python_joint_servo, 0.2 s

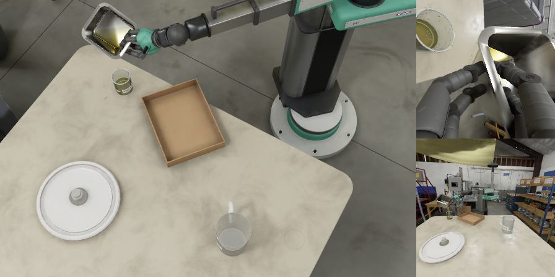R joints 82 113 144 -41 -49 63, 59 -907 1112, -40 -72 -57, -41 -41 81, 0, tips 19 -4 145, 18 9 147, -18 9 146, -18 -6 145. Torso joints 922. Camera 1253 -862 2738, -42 9 -90, 23 97 -1
arm.servo_j([1.425, 0.113, 0.144, -0.722, -0.855, 1.092])
arm.gripper.move(0.000)
arm.move_thumb(0.019, -0.004, 0.145)
arm.move_index(0.018, 0.009, 0.147)
arm.move_middle(-0.018, 0.009, 0.146)
arm.move_ring(-0.018, -0.006, 0.145)
torso.move(0.922)

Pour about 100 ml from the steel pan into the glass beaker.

arm.servo_j([1.411, 0.110, 0.140, -0.734, -0.853, 1.104])
arm.move_thumb(0.019, 0.014, 0.135)
arm.move_index(0.018, -0.020, 0.129)
arm.move_middle(-0.018, -0.018, 0.131)
arm.move_ring(-0.018, 0.019, 0.131)
